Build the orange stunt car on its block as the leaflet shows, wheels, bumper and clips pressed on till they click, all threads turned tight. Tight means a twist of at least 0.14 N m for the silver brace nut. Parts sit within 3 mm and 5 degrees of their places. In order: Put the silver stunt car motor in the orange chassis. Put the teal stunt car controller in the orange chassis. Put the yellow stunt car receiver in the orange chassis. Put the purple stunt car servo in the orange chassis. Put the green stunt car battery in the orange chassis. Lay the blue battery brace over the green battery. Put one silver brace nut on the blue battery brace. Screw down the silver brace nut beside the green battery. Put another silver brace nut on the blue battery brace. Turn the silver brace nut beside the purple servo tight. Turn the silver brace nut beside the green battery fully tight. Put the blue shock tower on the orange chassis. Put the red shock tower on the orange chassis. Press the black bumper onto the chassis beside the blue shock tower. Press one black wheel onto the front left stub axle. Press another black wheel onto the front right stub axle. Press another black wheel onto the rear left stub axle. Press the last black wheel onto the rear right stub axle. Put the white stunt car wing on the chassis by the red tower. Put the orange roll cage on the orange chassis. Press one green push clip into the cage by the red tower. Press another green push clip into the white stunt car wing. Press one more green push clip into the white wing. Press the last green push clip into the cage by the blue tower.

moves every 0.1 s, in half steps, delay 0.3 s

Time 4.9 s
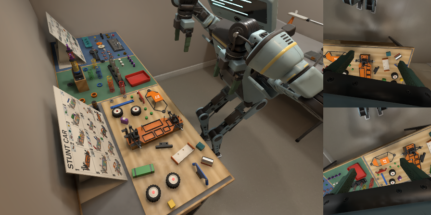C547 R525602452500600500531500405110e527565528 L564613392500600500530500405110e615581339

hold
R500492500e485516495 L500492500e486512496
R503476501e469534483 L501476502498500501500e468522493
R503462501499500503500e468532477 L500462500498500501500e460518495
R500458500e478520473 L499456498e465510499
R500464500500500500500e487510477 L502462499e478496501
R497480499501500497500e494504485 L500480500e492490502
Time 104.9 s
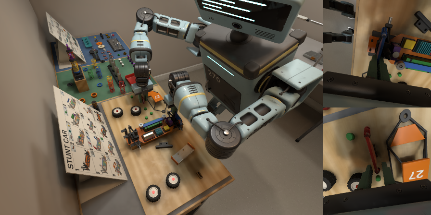C547 R476681432500600500588500547025e477591501 L519668399500600501412501453004e549617326

hold
R499488498 L500484500
R499464498 L500454500
R499446482 L503432489500502500500
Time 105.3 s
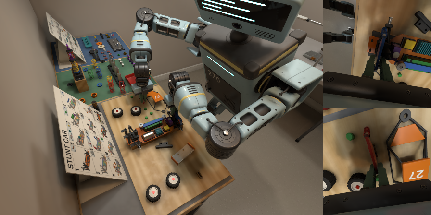C547 R476681432500600500588500547007e477591501 L519668399500600501412501453014e549617326

R498444453 L506428467500508500500
R496448421 L510448432500516500540
R495456399e494478409 L516482399500526500540
R496460389e499480397 L518518383500530500537
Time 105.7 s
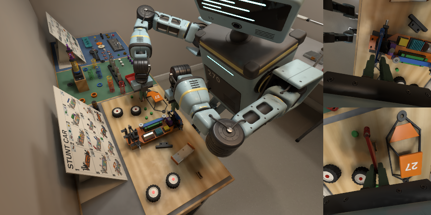C547 R476672429500600499588500547007e478588502 L519657397500600502411501454014e549613326

R495460387e504486399 L520550390500528500500
R496460389e510492400 L516572399497526499500
R496462392e516496399 L514580404497524499500
R495462390 L513576419500520500500
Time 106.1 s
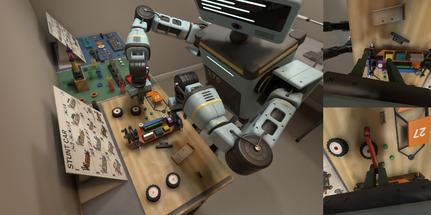C547 R475664410501600500588499547007e477583483 L522655378500600502405501469046e561611311

R495462387 L510566446500514500500
R496462392 L503544473498508501500
R495466399 L499520491
R494478409
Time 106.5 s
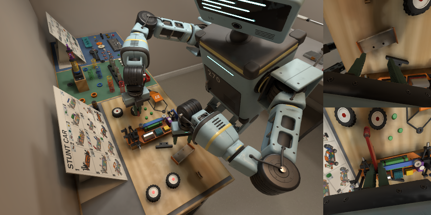C547 R474654382501600500588499547007e480583461 L526673356500600501401501488055e578618300

R496522424501500502500
R497562446
R497570474
R494556494
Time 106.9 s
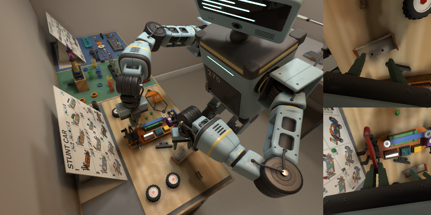C547 R474648361501600500588499548007e490586438 L526677354500600500400500490055e581620299

R497530502
hold
hold
R500506500499500498500
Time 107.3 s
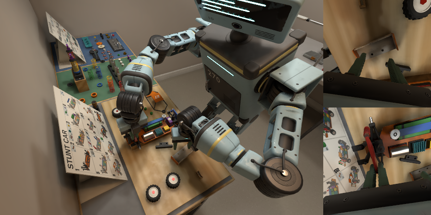C547 R474661356501600500588499548007e495596429 L526677354500600500400500490055e581620299

R499512503499502498500
R499514503
R500512500
R500512500
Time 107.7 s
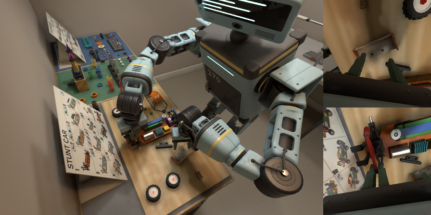C547 R474663356501600500588499547007e495597429 L526677354500600500400500490055e581620299

R500514500
R500516500
R500518500
R500512500
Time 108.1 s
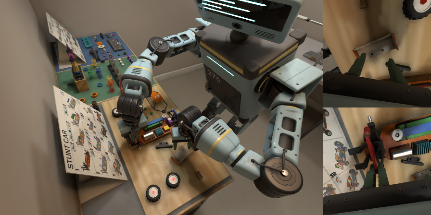C547 R474665356501600500588499547007e494598429 L526677354500600500400500490055e581620299

hold
hold
R500502500497500499511
hold
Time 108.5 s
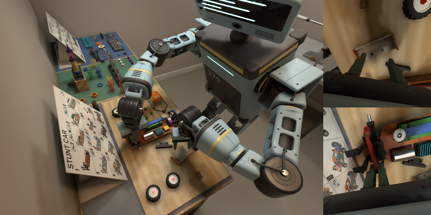C547 R474668356501600500588499547007e495600429 L526677354500600500400500490055e581620299

R500500500500500500500
hold
R500492500
R500478500
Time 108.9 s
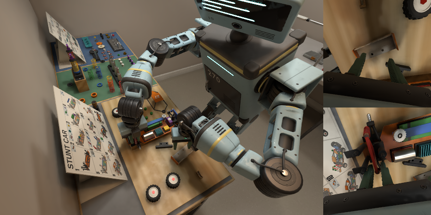C547 R473669356501600499588499547018e494600430 L526677354500600500400500490055e581620299

R500464500
R500456500
R497444511498496497500 L490500506
R492426530497488490500 L470496515e468494516
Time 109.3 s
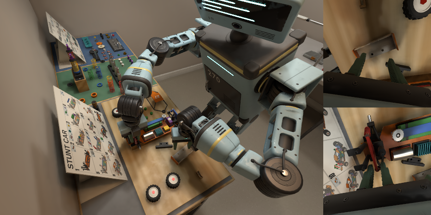C547 R474665356501600499588499547018e494599430 L526677354500600500400500490055e581620299

R484434565494478481540 L442492528e445490529
R476466599488464470540 L415488542
R473506617480458465540 L416494543
R474538616476458466537 L440508532
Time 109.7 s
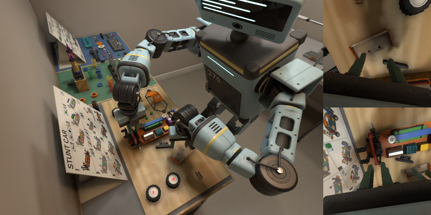C547 R473651360506600498585496553018e491592434 L521677356500600500400500490055e578620300

R478556610475460468500 L468514516
R479564604474462471500
R477568605472464472500
R477568608472466472500 L500500500
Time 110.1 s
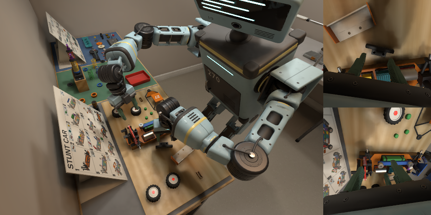C547 R467654385532594488563488577074e478595460 L506677364501600500400501490055e564620310

R479560595477470476500
R483546572483474482500
R493526543489484488500
R498510517495494496500
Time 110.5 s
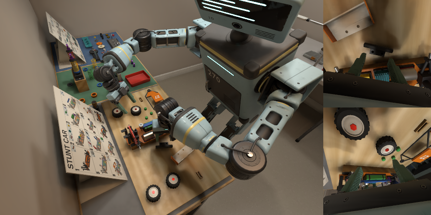C547 R462667405552583482541494591075e474610480 L506677364500600500400500490055e563620311

hold
R500500500
hold
L500508500502500499500
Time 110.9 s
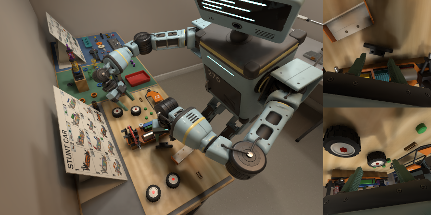C547 R460673416562576481529500596075e475616484 L506677364500600500400500490055e563620311

L500522500
L499534498
L499540498
L500536500
L500522500
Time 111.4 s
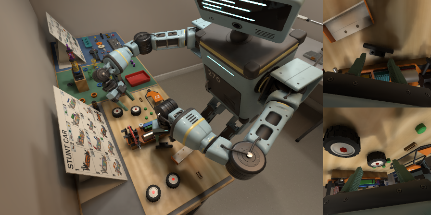C547 R460673416562576481529500596075e475616484 L506680364501600501400501490055e563622311

L501512502500500500460
L500504500500500500460
L500500500500500500460
L500498500500500500460
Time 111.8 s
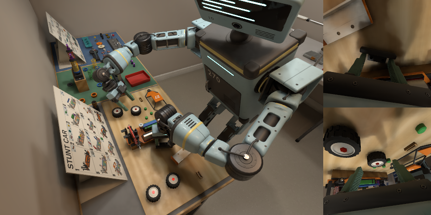C547 R460673416562576481529500596075e475616484 L506687364501600501400501490055e564625312

L500500500500500500490
L500500500500500500490
L502490499500500500490
L502474499
L500446500
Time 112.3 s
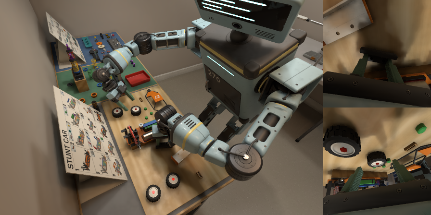C547 R460673416562576481529500596075e475616484 L506687364501600501400501490043e564626312

L501414502500498500500e493452492
L507400512500476500500e490448494
Re499494498 L521408532500444500500e488460502
L529422546499422498500e484470509
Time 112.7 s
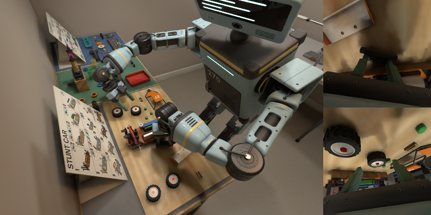C547 R460673416562576481529500596075e475616484 L506681364501600501400501490043e564623311

L531434549499414498500e480474514
L533450550502410499500e481482515
L532460551500410500500e480484518
L532468551500410500500e480466518
